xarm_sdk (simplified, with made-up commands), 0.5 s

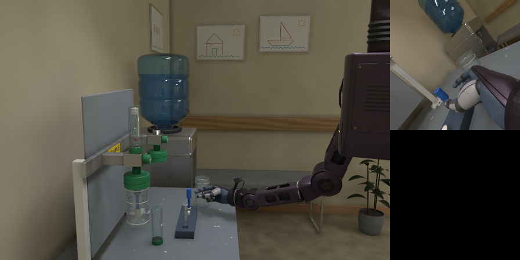R 594 -225 81, 81 57 -11, 58 -82 0, 18, tips 13 18 104, 13 60 105, 5 37 62, -8 34 55, -18 32 50. Base. Camera 101 848 519, 42 -89 -16, -90 -43 0
arm.set_servo_cartesian([594.1, -225.1, 81.3, 179.8, -83.9, 35.4])
arm.set_gripper_position(185)
arm.move_thumb(13.0, 18.3, 104.3)
arm.move_index(12.6, 60.4, 105.4)
arm.move_middle(5.2, 36.6, 62.4)
arm.move_ring(-8.5, 34.2, 55.1)
arm.move_little(-18.2, 32.3, 49.8)
base.move(0.0, 0.0, 0.0)

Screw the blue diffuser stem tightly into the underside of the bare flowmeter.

arm.set_servo_cartesian([610.4, -213.5, 80.8, 179.6, -84.4, 35.5])
arm.set_gripper_position(187)
arm.move_thumb(13.1, 18.1, 104.3)
arm.move_index(12.1, 60.4, 105.5)
arm.move_middle(4.9, 36.7, 62.7)
arm.move_ring(-8.6, 33.8, 55.1)
arm.move_little(-18.0, 32.3, 49.8)
base.move(0.0, -0.1, 0.0)
